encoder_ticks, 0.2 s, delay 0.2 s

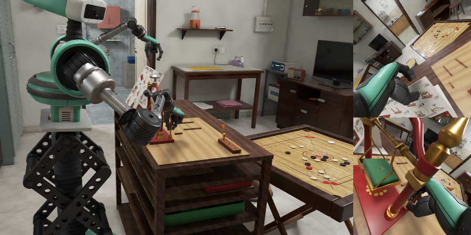R joints 47 43 -63 119 38 -57 42, 436 -4 84, 0 21 -98, 85 51 11, 5, tips 16 37 124, 23 56 125, 6 57 125, -10 43 56, -22 42 51. L joints 54 84 -22 110 80 -80 23, 474 398 356, 8 -1 -100, -100 0 -8, 36, tips 15 -21 124, 24 -73 126, 7 -72 125, -10 -40 66, -21 -39 60. Torso joints 302. Base. Camera -61 -1365 563, 35 89 -29, 94 -35 3
2580,2532,1326,3398,2481,1396,2530,5,16,37,124,23,56,125,6,57,125,-10,43,56,-22,42,51,2663,2999,1796,3297,2953,1141,2306,36,15,-21,124,24,-73,126,7,-72,125,-10,-40,66,-21,-39,60,302,0,0,2048

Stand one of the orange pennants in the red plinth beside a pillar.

2586,2519,1310,3388,2469,1381,2512,0,16,47,121,22,52,123,6,52,123,-10,43,55,-21,41,51,2663,2999,1796,3297,2953,1141,2306,36,15,-21,124,24,-73,126,6,-72,125,-10,-40,66,-21,-39,59,302,0,0,2048
